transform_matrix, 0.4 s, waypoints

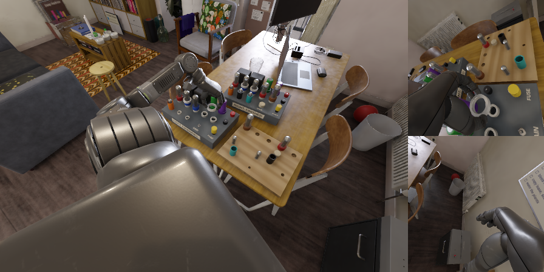R 553 -228 1336, 0 0 -100, 100 0 0, 96, tips 15 -12 123, 21 106 124, 4 106 125, -13 107 122, -28 104 102. L 354 509 919, 0 -1 -100, -79 61 -1, 38, tips 15 -21 124, 24 -74 125, 6 -73 125, -10 -43 56, -22 -42 51. Base. Head 58 54. Camera 31 63 1452, 31 49 -82, 85 -53 0
right matrix: 0.001 1.000 0.000 0.553 1.000 -0.001 -0.002 -0.228 -0.002 0.000 -1.000 1.336; gripper: 0.096; thumb: 0.015 -0.012 0.123; index: 0.021 0.106 0.124; middle: 0.004 0.106 0.125; ring: -0.013 0.107 0.122; little: -0.028 0.104 0.102
left matrix: -0.609 -0.793 0.004 0.354 -0.793 0.609 -0.005 0.509 0.001 -0.007 -1.000 0.919; gripper: 0.038; thumb: 0.015 -0.021 0.124; index: 0.024 -0.074 0.125; middle: 0.006 -0.073 0.125; ring: -0.010 -0.043 0.056; little: -0.022 -0.042 0.051
base: 0.000 0.000 0.000
head: 1.008 0.950

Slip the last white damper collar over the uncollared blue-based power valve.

right matrix: 0.001 1.000 0.000 0.553 1.000 -0.001 -0.002 -0.227 -0.002 0.000 -1.000 1.336
left matrix: -0.501 -0.865 -0.003 0.329 -0.865 0.501 -0.005 0.627 0.005 0.000 -1.000 0.929; gripper: 0.023; thumb: 0.015 -0.037 0.120; index: 0.023 -0.066 0.124; middle: 0.006 -0.065 0.123
